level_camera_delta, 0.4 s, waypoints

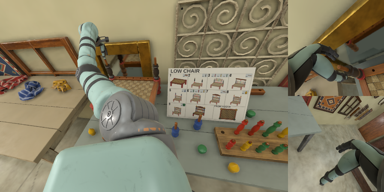R 499 307 -222, -1 100 0, 99 1 15, 81, tips 13 -10 103, 18 89 104, 3 90 105. L -305 319 750, -1 100 0, 14 0 -99, 50, tips 12 -8 104, 20 -70 105, 6 -70 105. Base. Head 81 43. Camera 640, -10 69 71, 99 14 0

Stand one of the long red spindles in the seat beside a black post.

R500500500 L636513415500547500501t500501500i500500500m500499500 B500500500
